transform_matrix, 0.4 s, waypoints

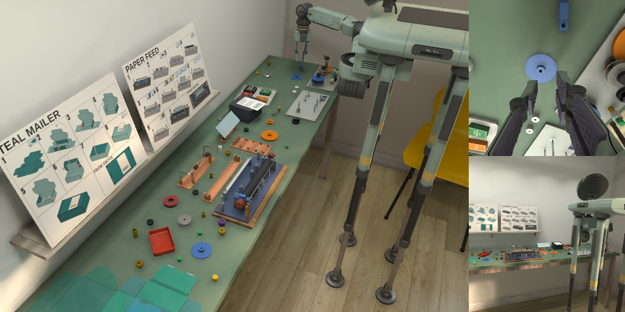R 588 -480 890, -4 10 -99, -90 -43 -1, 24. Base. Camera 16 1574 1826, 34 -72 -61, -91 -42 0
matrix: 0.426 -0.904 -0.042 0.588 -0.898 -0.429 0.103 -0.480 -0.111 -0.006 -0.994 0.890; gripper: 0.024
base: 0.000 0.000 0.000

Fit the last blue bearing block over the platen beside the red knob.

matrix: 0.499 -0.866 0.002 0.604 -0.866 -0.499 0.006 -0.568 -0.004 -0.005 -1.000 0.849
